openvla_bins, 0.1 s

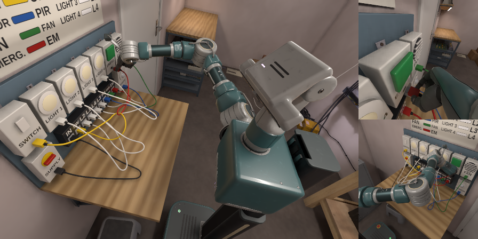R -319 -273 888, -63 46 63, 18 -70 70, 8, tips 16 30 124, 15 62 125, 7 45 63, -10 43 56, -22 42 51. Base. Camera 738, 15 -69 -71

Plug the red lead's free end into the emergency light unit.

127 127 128 130 127 126 0 128 128 128 128 128 128 128 128 128 128 128 128 128 128 128 128 128 128
